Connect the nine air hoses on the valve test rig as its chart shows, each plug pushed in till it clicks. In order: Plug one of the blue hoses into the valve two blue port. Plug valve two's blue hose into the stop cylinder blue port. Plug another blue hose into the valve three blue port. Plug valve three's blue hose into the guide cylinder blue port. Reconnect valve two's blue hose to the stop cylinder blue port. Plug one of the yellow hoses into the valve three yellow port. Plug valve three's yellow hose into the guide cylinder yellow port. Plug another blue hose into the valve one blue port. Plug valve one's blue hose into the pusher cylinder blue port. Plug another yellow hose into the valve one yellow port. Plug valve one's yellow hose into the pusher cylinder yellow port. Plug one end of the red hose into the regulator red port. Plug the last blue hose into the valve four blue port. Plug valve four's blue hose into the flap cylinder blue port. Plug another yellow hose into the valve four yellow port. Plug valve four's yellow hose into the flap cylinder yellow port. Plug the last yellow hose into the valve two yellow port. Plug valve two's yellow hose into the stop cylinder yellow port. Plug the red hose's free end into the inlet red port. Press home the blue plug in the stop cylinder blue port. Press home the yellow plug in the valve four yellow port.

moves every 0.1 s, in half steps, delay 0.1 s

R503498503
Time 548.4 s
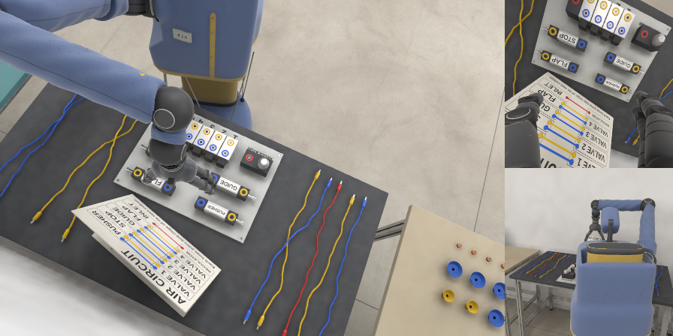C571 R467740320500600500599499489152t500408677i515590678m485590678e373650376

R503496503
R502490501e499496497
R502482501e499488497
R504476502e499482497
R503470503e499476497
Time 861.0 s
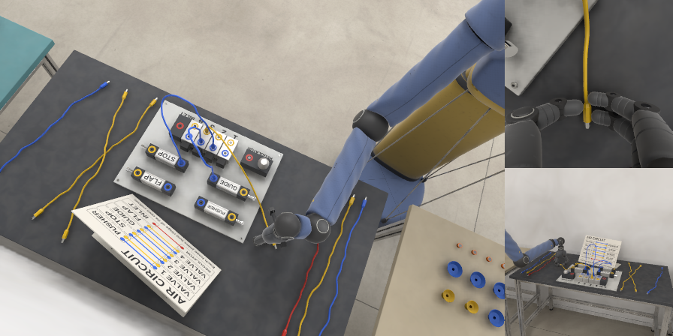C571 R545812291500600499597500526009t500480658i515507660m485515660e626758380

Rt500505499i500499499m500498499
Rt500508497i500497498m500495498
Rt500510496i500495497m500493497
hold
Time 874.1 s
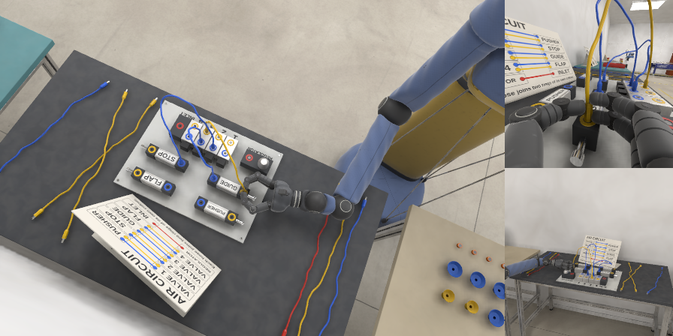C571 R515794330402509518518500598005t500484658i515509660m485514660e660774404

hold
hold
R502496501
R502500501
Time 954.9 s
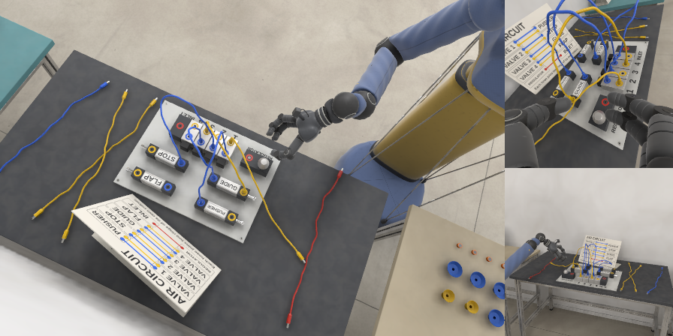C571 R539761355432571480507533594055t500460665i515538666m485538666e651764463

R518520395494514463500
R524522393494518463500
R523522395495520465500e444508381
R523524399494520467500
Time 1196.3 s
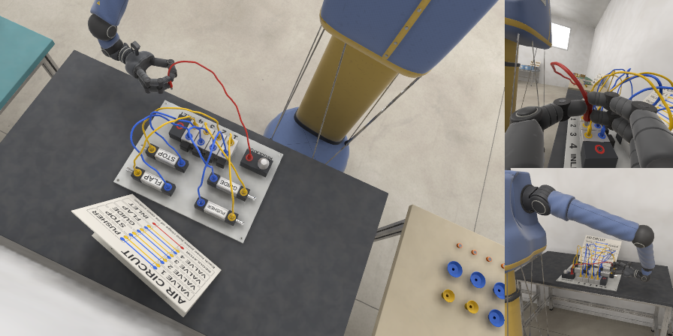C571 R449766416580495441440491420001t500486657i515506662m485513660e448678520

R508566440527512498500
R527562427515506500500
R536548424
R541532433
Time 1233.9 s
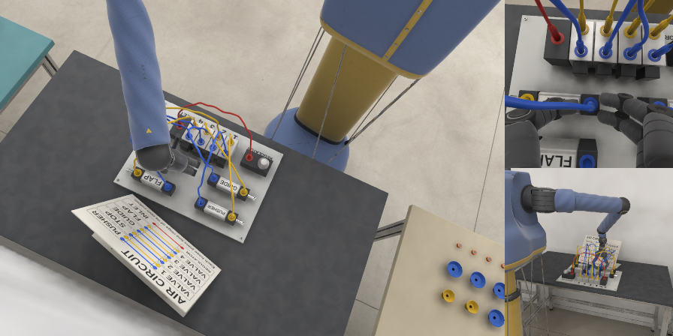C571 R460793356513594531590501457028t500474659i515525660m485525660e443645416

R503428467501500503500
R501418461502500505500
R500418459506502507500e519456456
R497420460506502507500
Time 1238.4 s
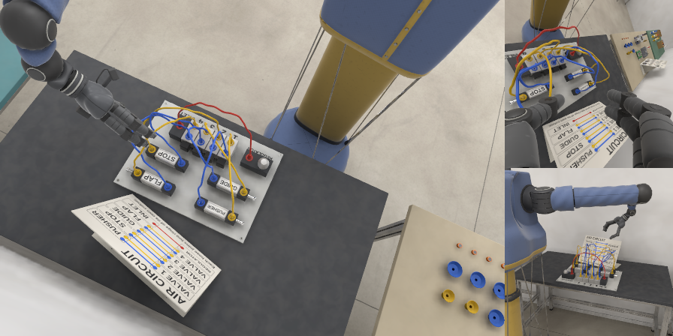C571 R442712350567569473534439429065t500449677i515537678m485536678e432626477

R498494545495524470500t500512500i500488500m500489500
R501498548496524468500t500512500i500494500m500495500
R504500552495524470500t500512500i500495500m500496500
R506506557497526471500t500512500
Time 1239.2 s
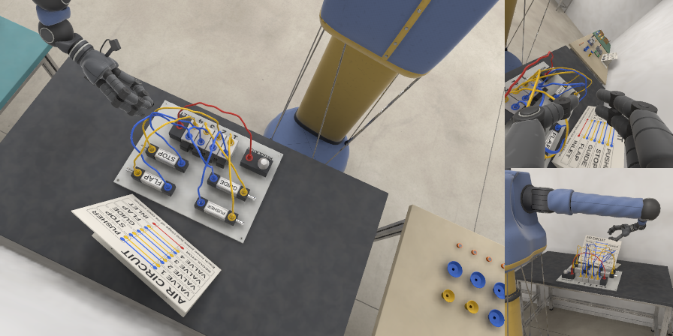C571 R443713371574538445481433428021t500475675i515518677m485519677e440642518

R521534574499530476500t500498502i500506502m500506502
R526540578499532476500t500498502
R528548579501534477500m500505501
R532556579500534478500i500502500
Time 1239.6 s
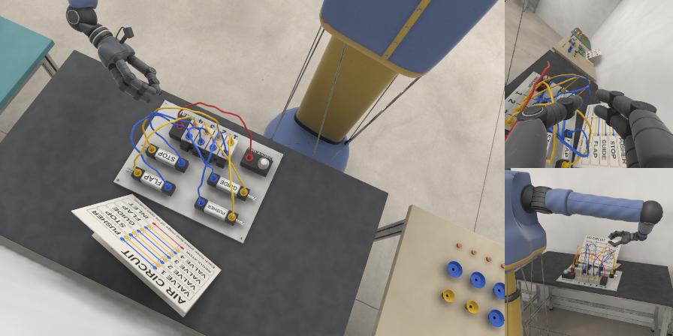C571 R446721386566526430456438435025t500475676i515523678m485523678e450640539

R535560578501534481500
R537570576501534481500
R539572573501534481500
R540576569502534479500
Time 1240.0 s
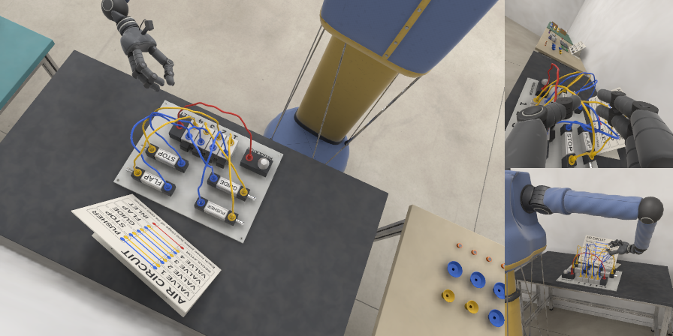C571 R453734402551520417434447447026t500475677i515524678m485523678e456636549

R541576563502534479500
R539578556502534479500
R541578548501532481500
R538576538500532478500
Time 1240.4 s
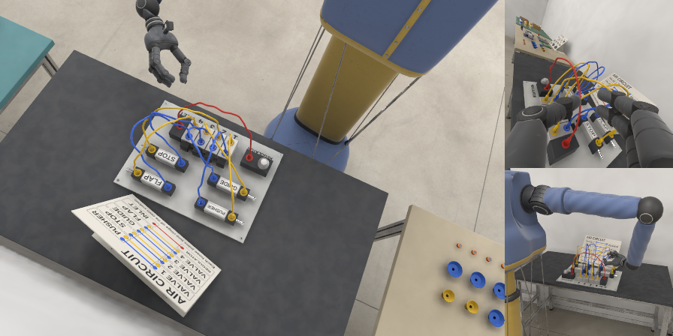C571 R460750414533515407416459464026t500475677i515524678m485523678e455639548

R536570528501532477500
R532566522502530475500e475562452
R531562515504528476500e477566447
R526556505504528476500e481568448
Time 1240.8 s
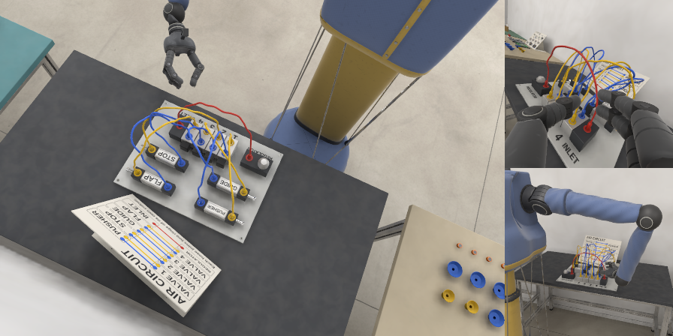C571 R465765420515513402405475483026t500475677i515524678m485523678e451650540

R526552500505528474500e487566458
R524546495504526471500e495564470
R521544487503524473500e498562473
R518554467503516484500e497570462
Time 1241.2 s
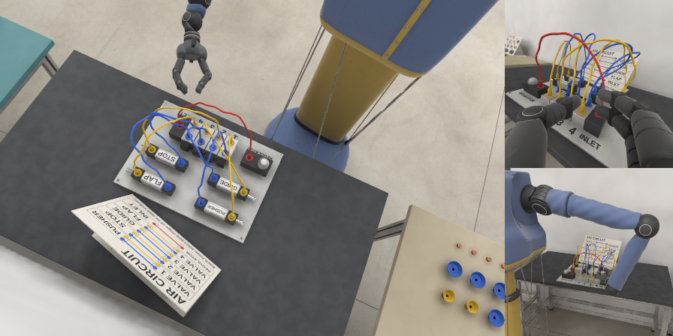C571 R469776420499514401400495501026t500475677i515524678m485523678e449662533

R517562444
R511550442501502498500
R507530453
R502510475
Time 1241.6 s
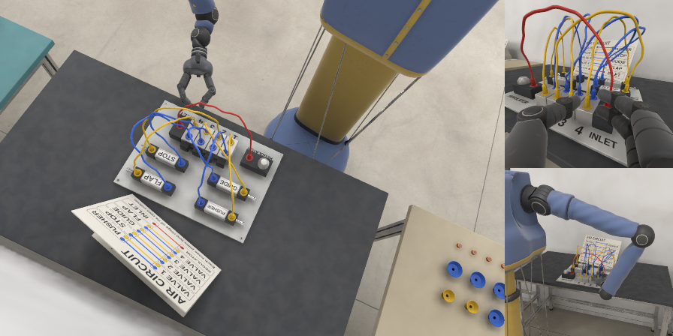C571 R471788410495515401400500506026t500475677i515524678m485523678e448675524

R504500491
hold
hold
hold
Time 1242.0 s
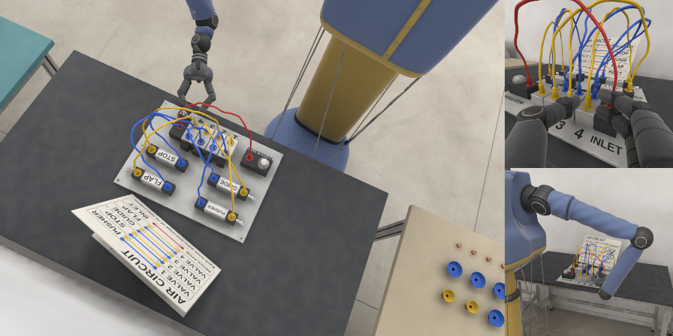C571 R472789408494515401400500506026t500475677i515524678m485523678e448675523

hold
R500496500
R500496500
hold
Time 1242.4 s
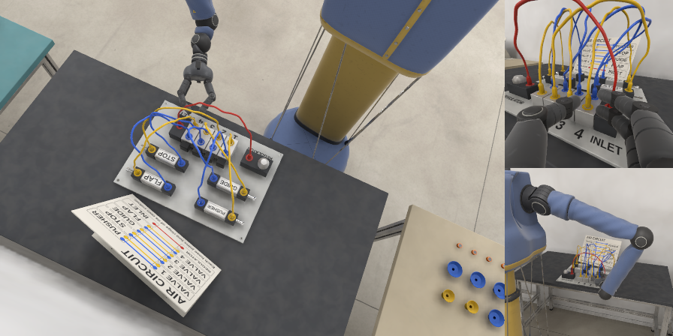C571 R471789408494515401400500506026t500475677i515524678m485523678e448675523

hold
R502502479
R502508460
R502510453
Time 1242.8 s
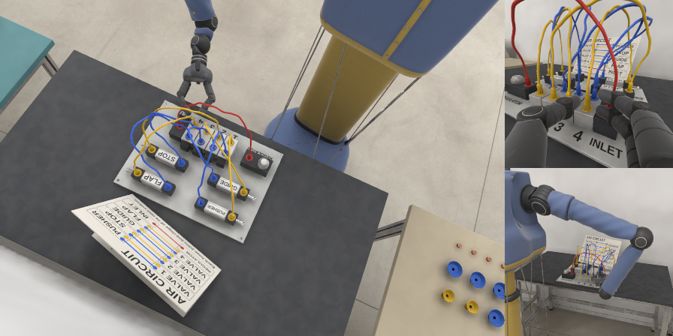C571 R471790403494515401400500506026t500475677i515524678m485523678e448677521

R503510462
R502504475
R504500484
R505498493
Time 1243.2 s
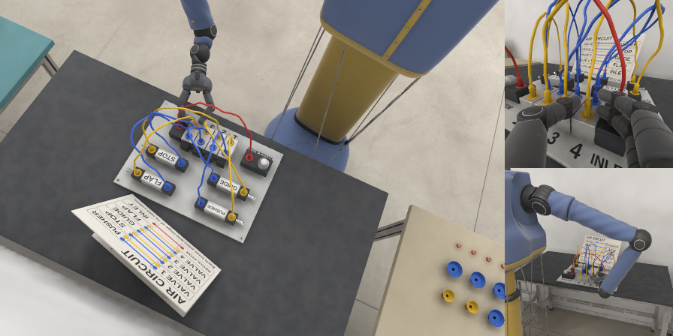C571 R471791397494515401400500506026t500475677i515524678m485523678e448680518

hold
hold
Rt500505500i500495500m500495500
hold
Rt500505500i500495500
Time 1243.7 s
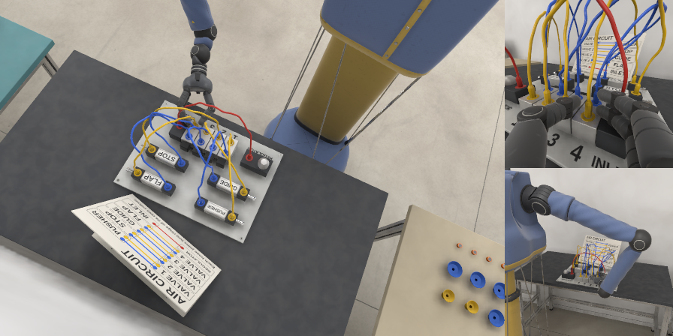C571 R471791397494515401400500506022t500477677i515522678m485521678e448680518

Rt500505500i500495500m500495500
Rt500505500i500495500m500495500
Rt500505500i500495500m500495500
Rt500505500i500495500m500499500
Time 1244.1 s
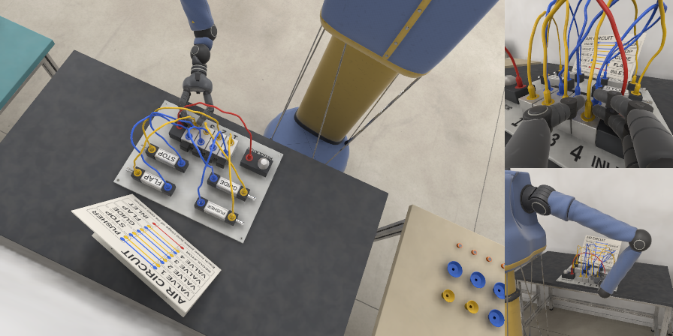C571 R471791397494515401400500506010t500483677i515516678m485516678e448680518

Rt500500499i500495500
Ri500495500
Ri500495500
Ri500494500
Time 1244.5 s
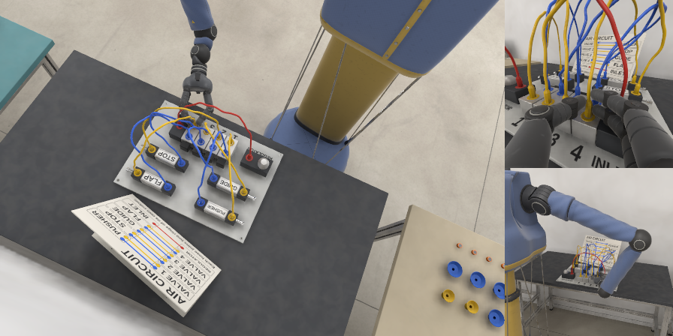C571 R471791397494515401400500506008t500483676i515511678m485517678e448680518

Rt500500501i500494500
Ri500494499
Rt500505498i500495497m500495498
Rt500514494i500489494m500488496
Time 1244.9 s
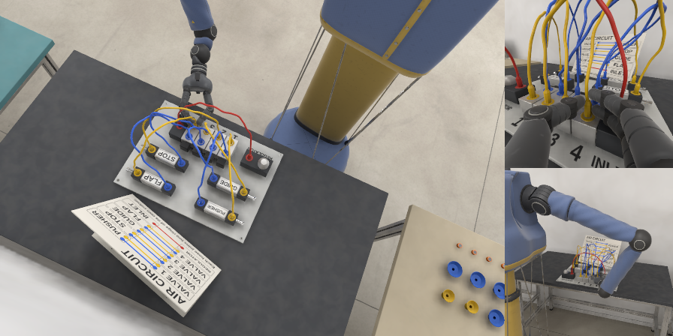C571 R471791397494515401400500506007t500482677i515507679m485516678e448680518

Rt500520491i500484492m500484494
Rt500514494i500488495m500489496
Rt500513495i500489496m500490497
hold
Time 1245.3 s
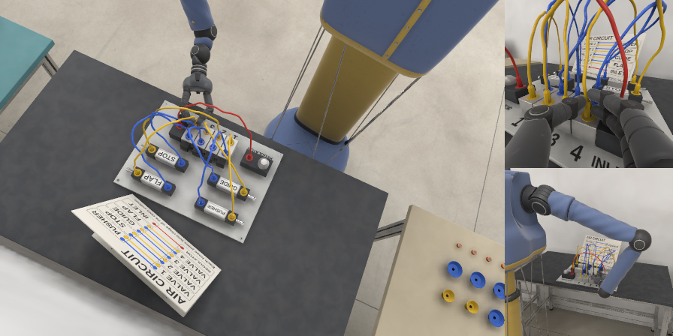C571 R471791397494515401400500506003t500484676i515506678m485514678e448680518

hold
R503502499
R503506499
R502510501t500515494i500488495m500489496
R502514501t500518492i500486493m500487494e499512487
R502514501t500520490i500484492m500485493
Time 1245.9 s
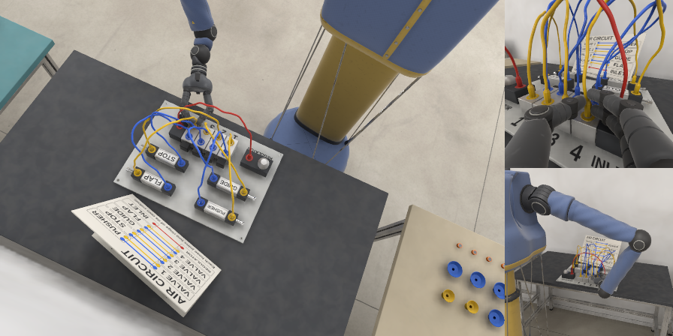C571 R471792397494514401400500506003t500484677i515506678m485514678e448681517

R502516501t500523489i500482491m500483493
Rt500525487i500481490m500481492
R502514501t500528486i500479489m500478491
R502510501
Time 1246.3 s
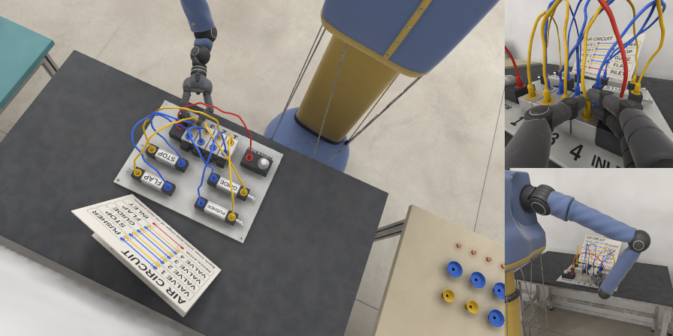C571 R471792397494514401400500506002t500485676i515505678m485514677e448682516

R502506501
R503506499
hold
Rt500527486
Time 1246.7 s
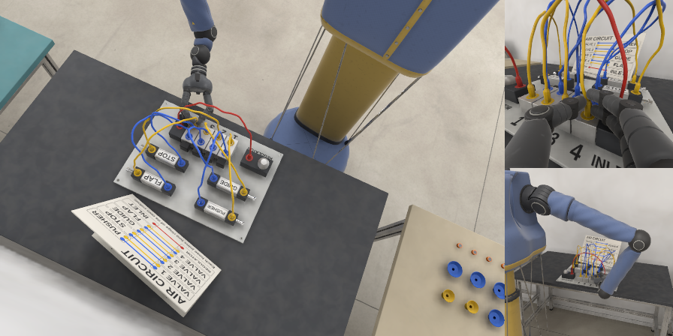C571 R471792397494514401400500506002t500485676i515505678m485514678e448681517

hold
R503506499
R503502499
R503500499m500479490
Rt500519490i500489493m500486493
Rt500503497i500506498m500499498
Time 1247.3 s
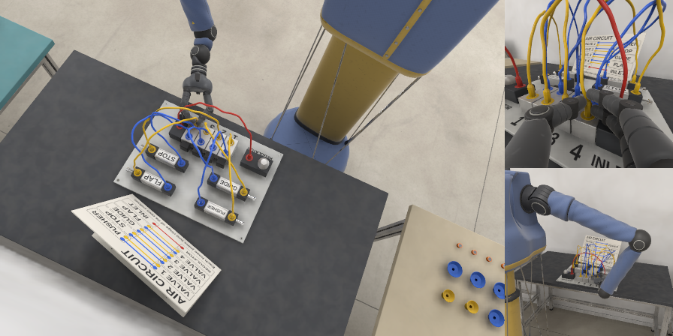C571 R471792397494515401400500506002t500485676i515504677m485513678e448681517

Rt500492500i500518500m500509500
R502500501t500490501i500518501m500510501
Rt500489502i500516502m500510502
Rt500495501i500506501m500504501
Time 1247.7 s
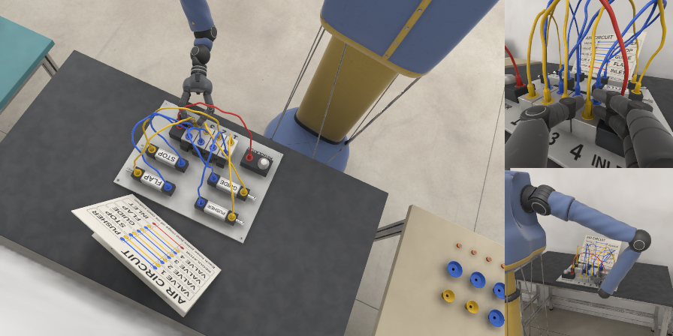C571 R471793397494515401400500506022t500477676i515521678m485522678e448681517

Rt500499500i500501500
R504496502t500501500
R504494510
R504492521i500499500
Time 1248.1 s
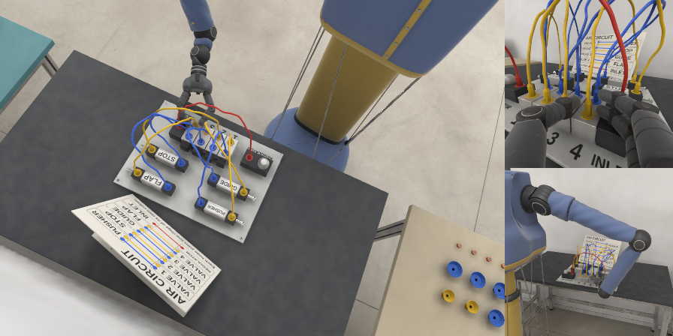C571 R471792397494515401400500506027t500474677i515525678m485524678e448680517

R504486541
R506480559t500496500i500504500m500504500
R506470574504500502500t500487500i500513500m500512500
R506456578508500501500t500484500i500516500m500516500
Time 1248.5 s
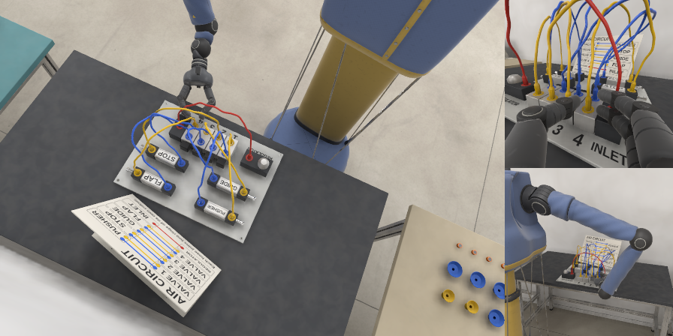C571 R472790407494516401400500506031t500473677i515526678m485526678e449674525

R506438572513500499500
R506426563516500498500
R505416550520498500500
R505414539522498499500
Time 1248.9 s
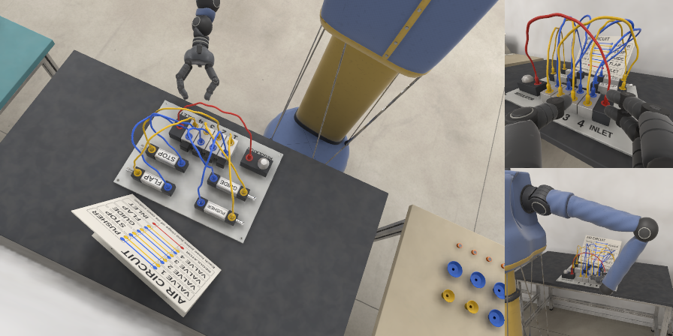C571 R472777421493526404400500507059t500458677i515540678m485540679e452652541

R504422526520498500500
R502436516516498498500
R503462508
hold
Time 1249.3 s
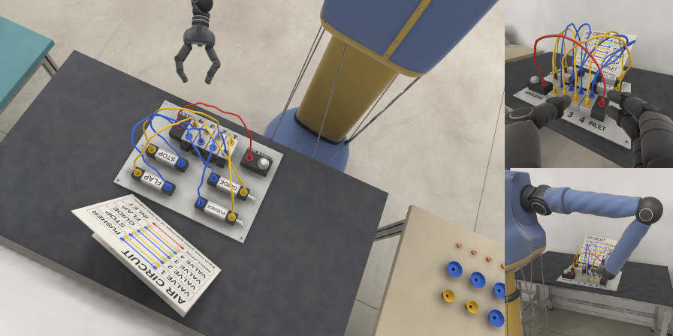C571 R473763426494538408400500507060t500458677i515540678m485541679e458633553

R502496501500498500500
hold
hold
hold
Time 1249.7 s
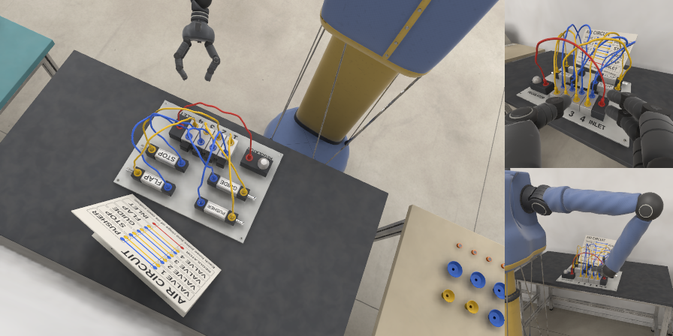C571 R473763427495539408400500506060t500458677i515540678m485541679e459632553

hold
hold
hold
hold
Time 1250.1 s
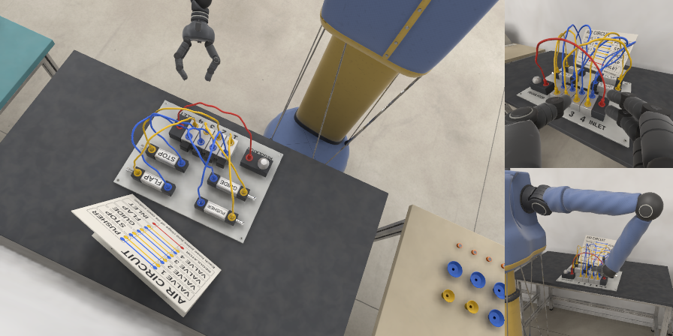C571 R473762427495538408400500506060t500458677i515540678m485541679e459632553

hold
hold
hold
hold
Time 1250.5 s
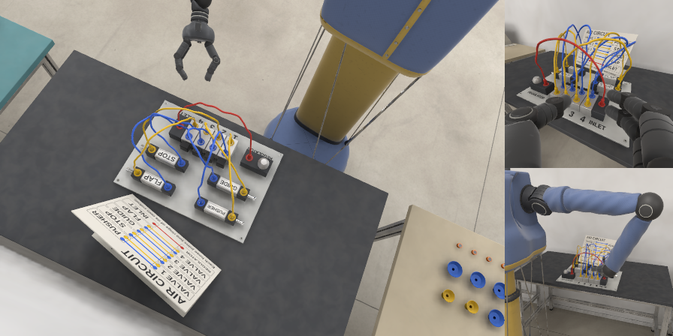C571 R473762427495538408400500506060t500458677i515540678m485541679e459632553

done
